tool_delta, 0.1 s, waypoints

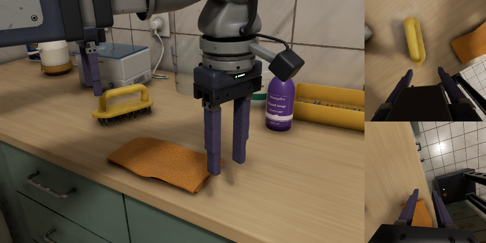R 51 253 393, 0 100 0, -82 0 -58, 36. L -219 253 732, 0 100 0, 46 0 -89, 68. Camera 368, -2 44 90, 100 4 0

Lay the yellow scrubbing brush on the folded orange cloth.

R500500500499500499500 L518487500500500500500
